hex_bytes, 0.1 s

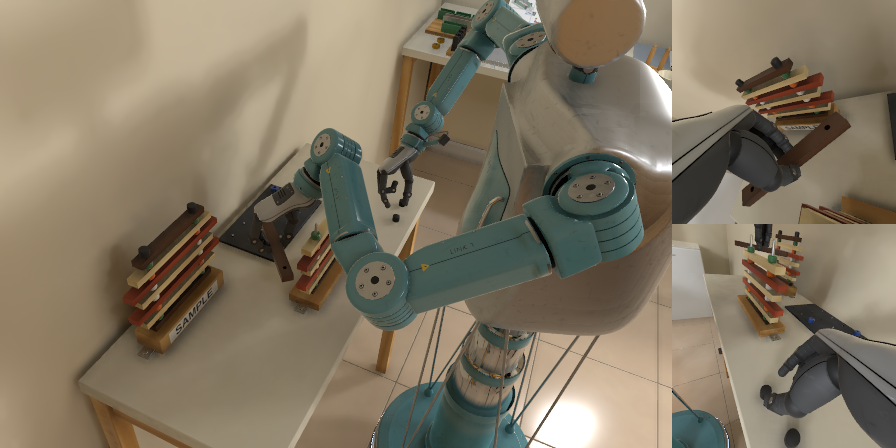R 205 846 1093, 15 86 -48, -96 0 -28, 17, tips 15 24 125, 16 70 126, 6 43 74. L -69 720 784, 0 100 0, 94 0 35, 17, tips 15 -31 124, 21 -63 125, 4 -64 125. Camera 892, 4 65 76, 100 -6 0

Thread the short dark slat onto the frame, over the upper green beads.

800800800800800800D178008008008008008008008008008618767857FE7FD8E7FA0800800800800800800800800800
